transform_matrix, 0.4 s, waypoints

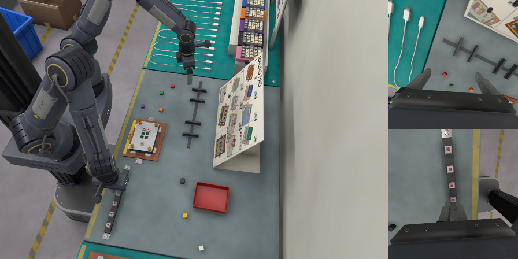R 309 -265 854, 0 0 -100, -100 0 0, 13. L 477 298 927, 1 0 -100, 34 -94 1, 110. Base. Camera 636 -608 1912, -7 53 -85, 99 16 2
right matrix: 0.001 -1.000 -0.003 0.309 -1.000 -0.001 -0.001 -0.265 0.001 0.003 -1.000 0.854; gripper: 0.013
left matrix: 0.942 0.336 0.006 0.477 0.336 -0.942 -0.003 0.298 0.005 0.005 -1.000 0.927; gripper: 0.110
base: 0.000 0.000 0.000

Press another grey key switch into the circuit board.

right matrix: 0.001 -1.000 -0.003 0.309 -1.000 -0.001 -0.001 -0.266 0.001 0.003 -1.000 0.837
left matrix: 0.942 0.336 0.006 0.477 0.336 -0.942 -0.002 0.298 0.005 0.004 -1.000 0.927
